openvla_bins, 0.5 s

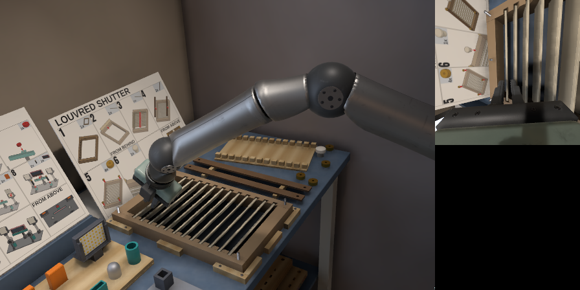R -169 141 1078, -27 54 80, 78 61 -15, 14. Base. Camera 1459, -8 -89 -45

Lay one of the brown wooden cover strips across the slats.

205 101 138 136 77 22 87 128 128 128
